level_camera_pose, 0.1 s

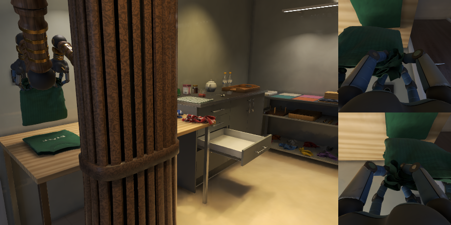R -723 167 1540, -27 93 27, -96 -27 -4, 13, tips 0 -17 174, 13 -3 172, -1 15 173, -15 0 173. L -851 168 1408, -27 93 26, -3 27 -96, 12, tips 0 18 174, 14 3 173, -1 -14 173, -12 0 171. Base. Camera 1319, 0 22 98, 100 0 0
R319542635473593527404473496013t500500500i500500500m500500500r500500500 L287542602473593526497527404012t500500500i500500500m500500500r500500500 B500500500

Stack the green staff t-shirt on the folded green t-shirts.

R318546636473593526404473495000t500520486i472503479m501469476r531500477 L286547603473593526497527404000t500479486i469496477m501530477r528500479
